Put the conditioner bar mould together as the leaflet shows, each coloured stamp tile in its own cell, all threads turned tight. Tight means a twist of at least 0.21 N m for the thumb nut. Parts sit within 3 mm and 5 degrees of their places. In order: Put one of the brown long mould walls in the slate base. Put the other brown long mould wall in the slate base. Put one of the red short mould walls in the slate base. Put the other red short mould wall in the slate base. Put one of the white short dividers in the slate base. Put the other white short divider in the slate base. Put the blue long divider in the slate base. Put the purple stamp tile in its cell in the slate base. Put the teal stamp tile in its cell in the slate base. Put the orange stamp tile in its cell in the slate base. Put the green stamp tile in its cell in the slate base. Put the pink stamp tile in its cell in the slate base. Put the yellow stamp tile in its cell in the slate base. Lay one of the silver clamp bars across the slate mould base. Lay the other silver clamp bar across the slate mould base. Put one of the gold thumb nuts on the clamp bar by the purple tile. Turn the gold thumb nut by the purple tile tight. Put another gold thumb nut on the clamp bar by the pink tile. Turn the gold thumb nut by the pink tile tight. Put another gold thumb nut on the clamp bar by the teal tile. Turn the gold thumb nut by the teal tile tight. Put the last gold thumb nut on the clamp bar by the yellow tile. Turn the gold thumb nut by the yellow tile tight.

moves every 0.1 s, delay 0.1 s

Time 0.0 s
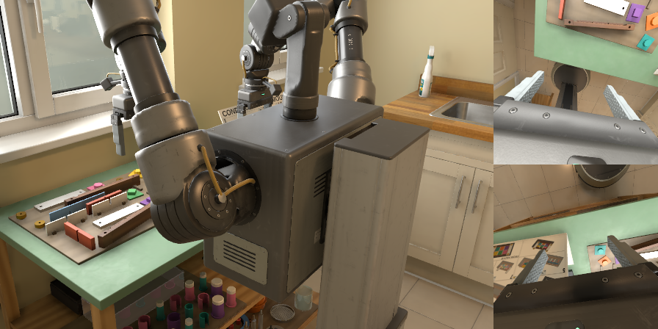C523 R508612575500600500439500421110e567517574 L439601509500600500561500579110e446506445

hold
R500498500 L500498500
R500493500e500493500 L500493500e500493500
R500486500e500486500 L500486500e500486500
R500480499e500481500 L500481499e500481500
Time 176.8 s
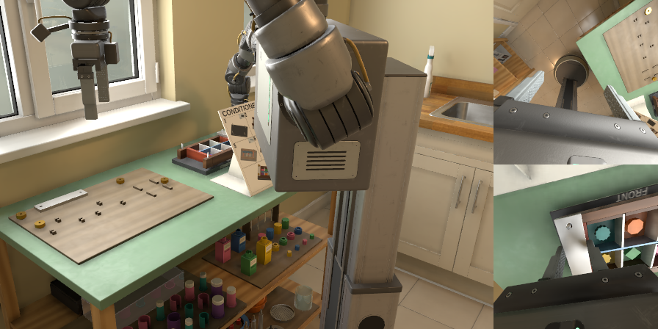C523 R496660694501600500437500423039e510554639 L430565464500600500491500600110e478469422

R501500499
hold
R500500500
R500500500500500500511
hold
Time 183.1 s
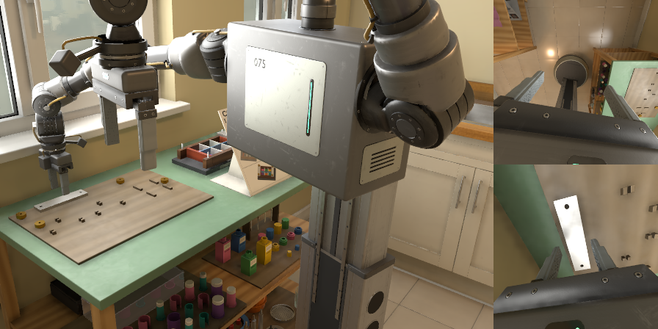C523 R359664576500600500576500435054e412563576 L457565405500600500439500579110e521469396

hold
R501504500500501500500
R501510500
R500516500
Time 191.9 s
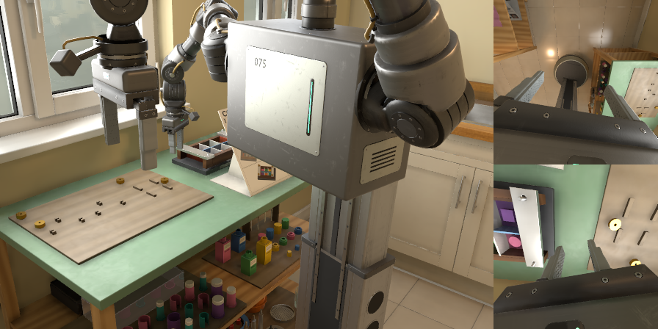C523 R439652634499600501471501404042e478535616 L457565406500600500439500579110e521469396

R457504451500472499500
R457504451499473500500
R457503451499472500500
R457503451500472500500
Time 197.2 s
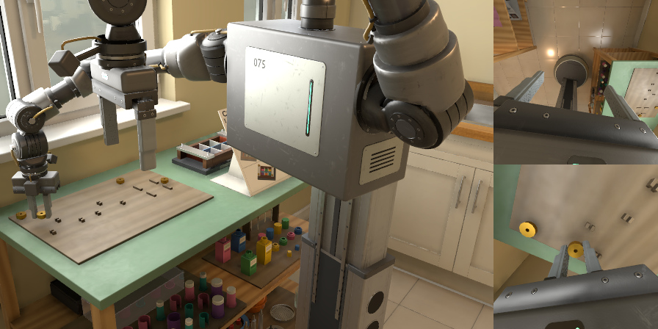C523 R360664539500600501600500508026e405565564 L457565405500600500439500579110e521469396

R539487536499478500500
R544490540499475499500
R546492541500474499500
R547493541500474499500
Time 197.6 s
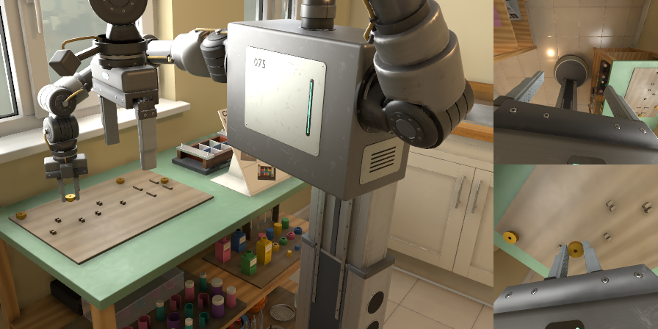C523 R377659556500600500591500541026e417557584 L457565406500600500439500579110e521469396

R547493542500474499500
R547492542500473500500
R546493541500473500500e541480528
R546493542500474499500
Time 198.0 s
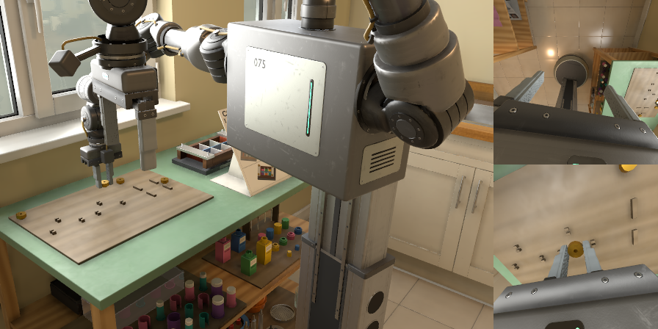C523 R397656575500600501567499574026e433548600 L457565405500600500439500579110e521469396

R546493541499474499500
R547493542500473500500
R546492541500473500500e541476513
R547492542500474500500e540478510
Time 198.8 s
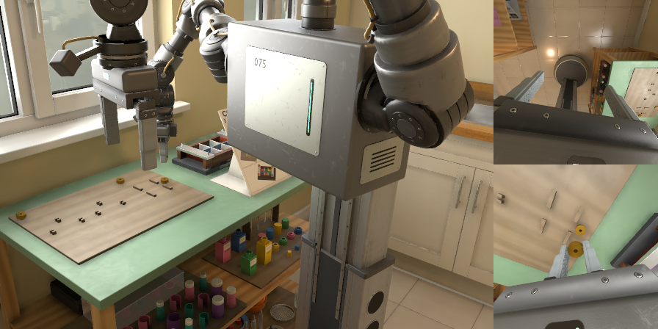C523 R437650613500600500492500600026e468528613 L457565406500600500439500579110e521469396

R546492541500474499500e523485499
R546493541500474500500e523488499
R544495539500475500500e520494500
R539499535500477500500
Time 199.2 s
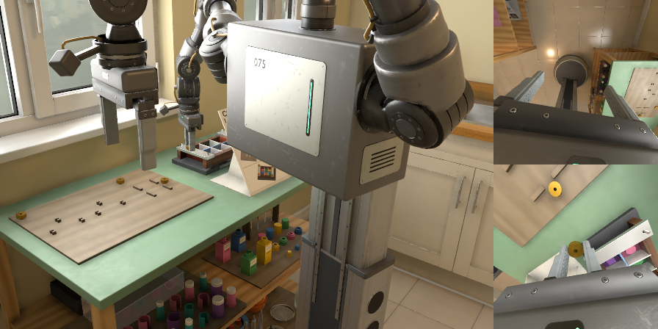C523 R456647632500600500454500589026e479522613 L457565405500600500439500579110e521469396

R530505528501482500500
R522510520501487500500
R512512511501493500500
R504511504500497500500
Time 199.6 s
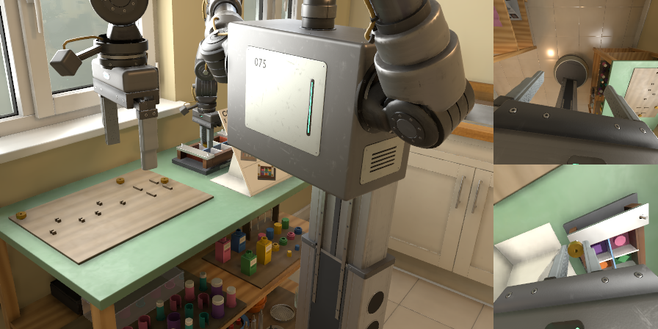C523 R468650643500600501434499575026e484524614 L457565406500600500439500579110e521469396

hold
hold
hold
R501500500
hold
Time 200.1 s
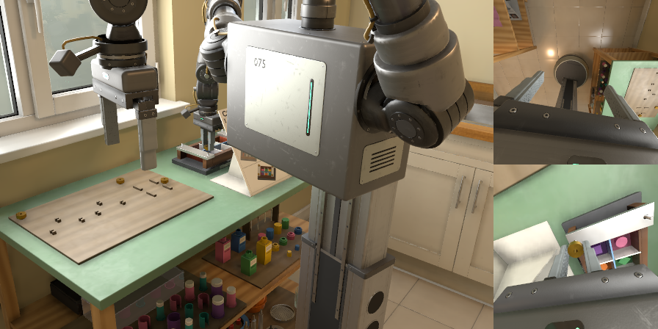C523 R468652644500600500433500574026e484527615 L457565406500600500439500579110e521469396

hold
R500503500e503504501
R500506500e505508502
R500506500e506509502
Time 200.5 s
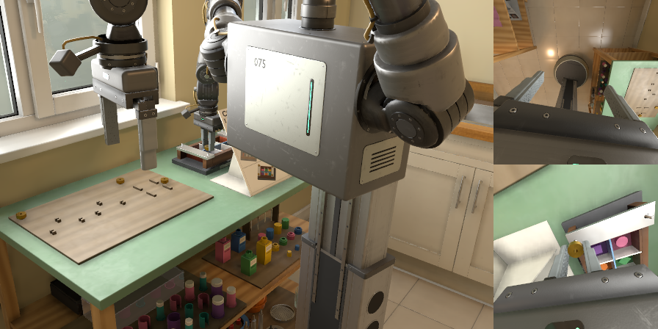C523 R469653644500600500433500574026e484528615 L457565406500600500439500579110e521469396

R501505500500500499500e505506501
R500505500e503506501
R500504500
R500503500
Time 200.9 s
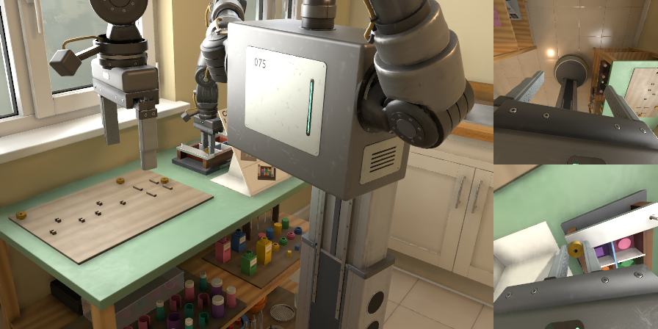C523 R469656644500600500433500574026e486531616 L457565406500600500439500579110e521469396

R500502500
hold
hold
hold
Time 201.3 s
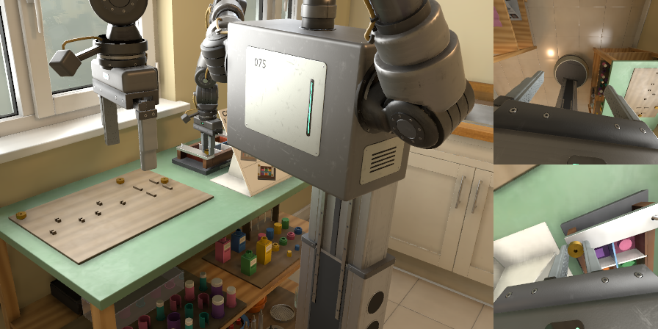C523 R469656644500600500433500574026e486532616 L457565405500600500439500579110e521469396

R500501500500522500500
R500501500500545500500
R501501500500553501500
R501501500500554501500
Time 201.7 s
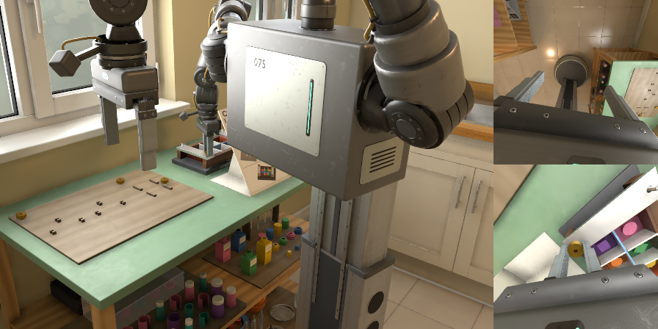C523 R469656644501600500470500595026e489533616 L457565405500600500439500579110e521469396

R501501500500555500500e521514500
R501501500500554500500
R501501500501554500500
R501501500501555500500
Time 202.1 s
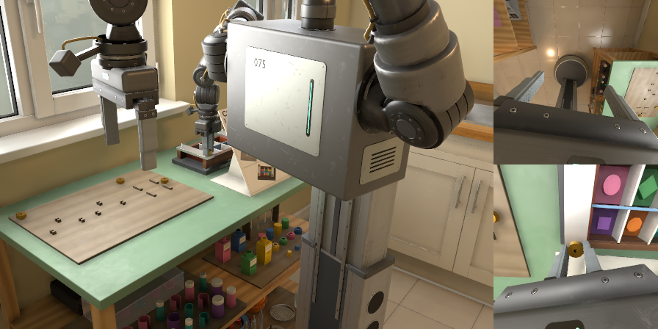C523 R469656644500600500549500587026e498538617 L457565405500600500439500579110e521469396

R501501500500554500500e518519498
R501501500500554500500
R501501500500555500500
R501501500500554500500
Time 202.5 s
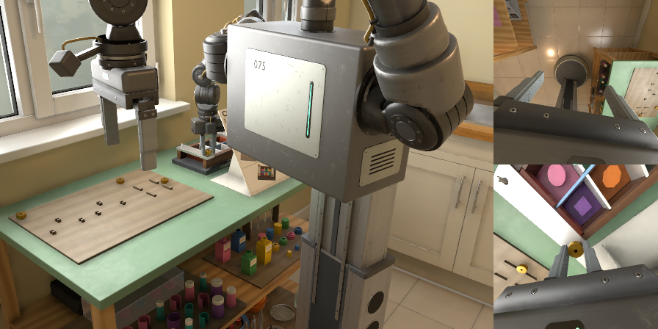C523 R469656644500600500597500524026e505545616 L457565406500600500439500579110e521470397

R501501500501554500500
R501501500500554500500
R501501500500554500500e506512498
R501501500500554500500e502505499
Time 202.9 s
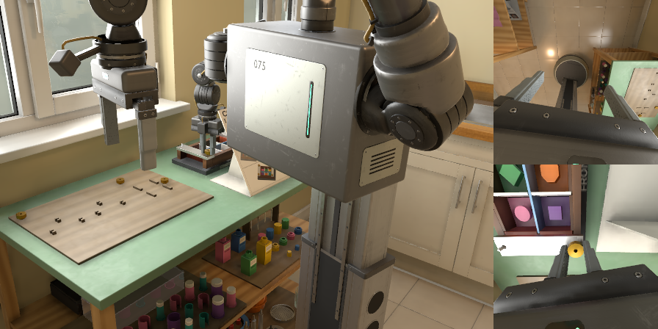C523 R468656644500600500584500446026e510552615 L457565405500600500439500579110e521470397

R501501500500554500500e500502500
R501501500500549500500e499500501
R501501500500531500500
hold
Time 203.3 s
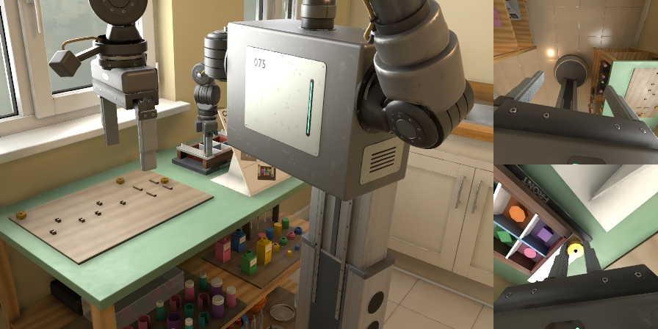C523 R468657644500600500524500403026e510553615 L457565405500600500439500579110e521469396

hold
hold
R501501500500500500510
R501501500500500500509
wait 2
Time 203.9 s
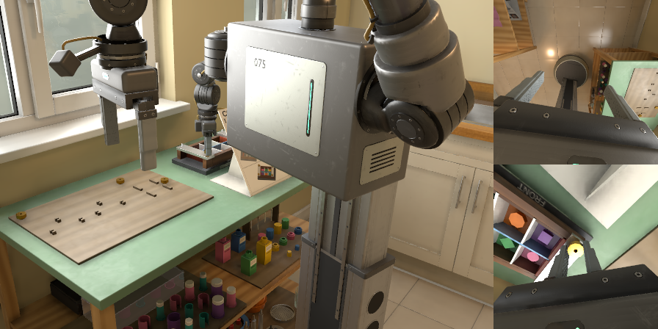C523 R468657644500600500520500402027e510553615 L457565405500600500439500579110e521469396

hold
hold
R500500499500487500500
R500499500500466500500
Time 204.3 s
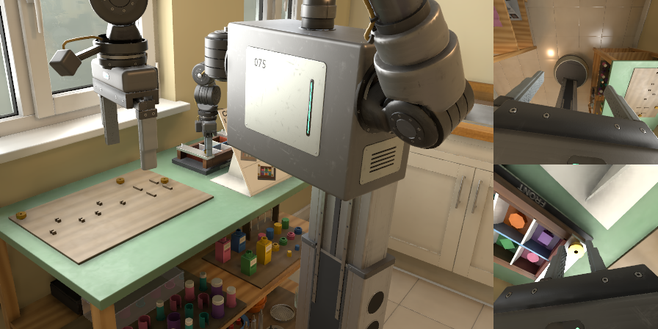C523 R469657644500600500520500402035e510553615 L457565406500600500439500579110e521469396

R500499500500451500500
R500499500500448500500
R501499500500447500500
R500500499500446500500
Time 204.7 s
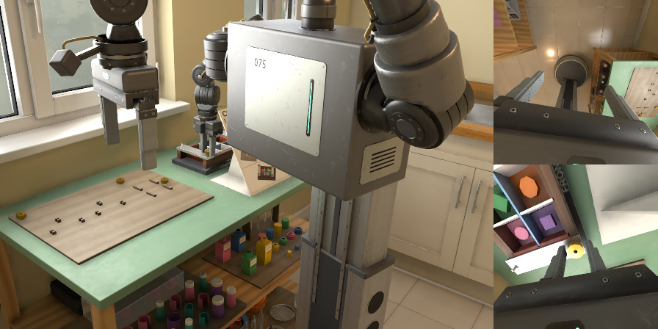C523 R469657644500600500575500434035e506547616 L457565406500600500439500579110e521469396

R500500500500447500500
R500500500500448500500
R501500500500448500500
R500499500500447500500
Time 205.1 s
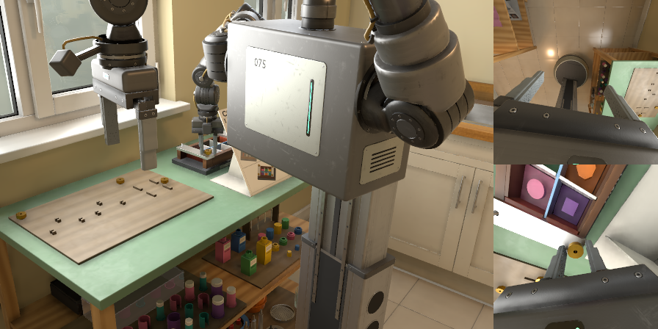C523 R469657644501600500600499509035e500540617 L457565405500600500439500579110e521469396

R500499500500447500500
R500500500500446500500
R500500500499447500500
R500500499499447500500e485492499
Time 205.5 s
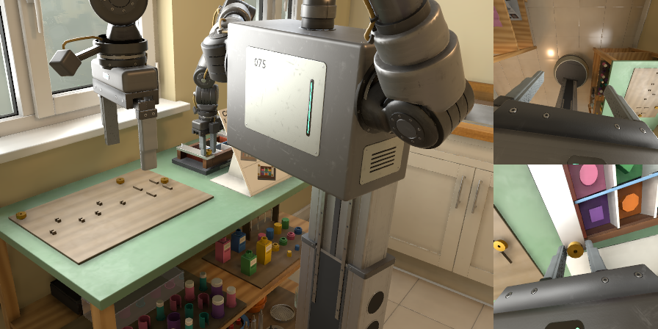C523 R469657644501600501562499579035e491534616 L457565406500600500439500579110e521469396

R500499500500447501500e495497500
R501499500500446500500e501499500
R501500500500447500500e502501500
R500500500500447500500e501501500
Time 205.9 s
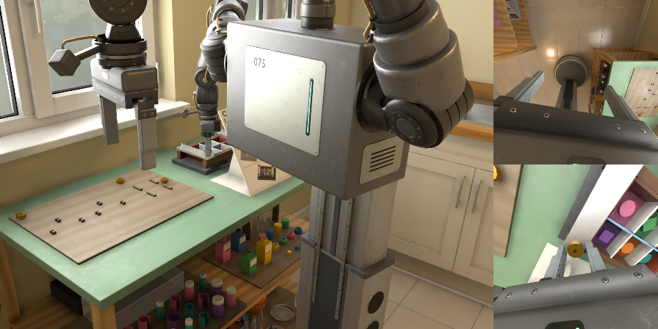C523 R469657644501600500485500599035e487532616 L457565406500600500439500579110e521469396

R500499500500459500484e502500500
R500500500500480500500
hold
hold
